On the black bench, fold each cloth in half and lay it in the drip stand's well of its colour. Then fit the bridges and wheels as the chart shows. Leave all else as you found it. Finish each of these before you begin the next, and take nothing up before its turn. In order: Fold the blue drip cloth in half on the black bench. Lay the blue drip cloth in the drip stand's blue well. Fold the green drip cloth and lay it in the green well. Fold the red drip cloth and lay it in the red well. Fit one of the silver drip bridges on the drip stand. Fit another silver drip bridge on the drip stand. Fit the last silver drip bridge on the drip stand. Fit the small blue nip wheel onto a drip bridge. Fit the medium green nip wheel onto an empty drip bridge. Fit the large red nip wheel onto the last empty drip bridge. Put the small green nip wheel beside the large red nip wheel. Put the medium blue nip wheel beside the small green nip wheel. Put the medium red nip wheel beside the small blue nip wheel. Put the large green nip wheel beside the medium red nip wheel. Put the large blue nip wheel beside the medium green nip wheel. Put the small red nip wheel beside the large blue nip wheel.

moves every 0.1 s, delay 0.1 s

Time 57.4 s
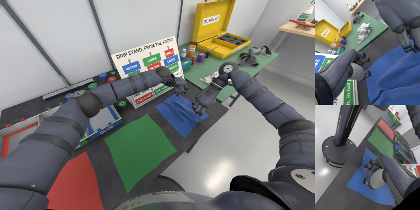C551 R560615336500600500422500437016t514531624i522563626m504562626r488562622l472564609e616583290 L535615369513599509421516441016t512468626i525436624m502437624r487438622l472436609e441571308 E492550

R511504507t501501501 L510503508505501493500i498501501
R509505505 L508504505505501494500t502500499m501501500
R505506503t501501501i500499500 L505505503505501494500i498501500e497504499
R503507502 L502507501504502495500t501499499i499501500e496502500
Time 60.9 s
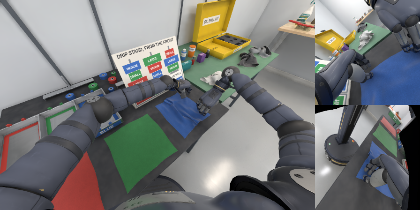C551 R568623341499600500422499437010t515537623i521565626m504559625r487557622l472559609e616584290 L545622375525595517422531445015t516469625i521439626m504439625r487438622l472436609e450575308 E492550

R509504503i500493498 L509501504t499500500
R509503503i500491498 L509502505
R508503504i500490498 L509502505
R508502504i500490498 L509503505
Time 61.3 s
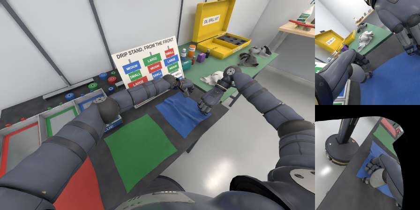C551 R571623342499600499422499437016t515532624i521565626m504562625r487562622l472564609e616584290 L549622377526595518422531445014t515468624i521439626m504439625r487438622l472436609e458575307 E492550

R507502504i499491498 L509503505
R507503504i499494498 L509502505
R506503503 L507502504
Ri500503500m501497499 L504502502
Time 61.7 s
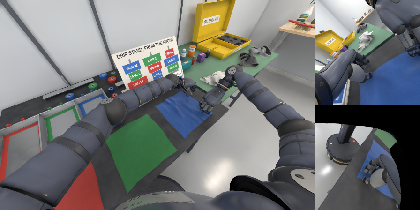C551 R573623343500600500422500437013t515532624i521556624m504564626r487562622l472564609e616584290 L552622379525595518422531445015t514469625i521439626m504439625r487438622l472436609e462575306 E492550

Ri501505501m501495499 L502502501
R502503501i501505502
Rm500495499 Lt501498500
R502501501t500493500i500509500m500503499r500508500l500507500 L501501501t501505500i500494500m500494500r500494500l500494500
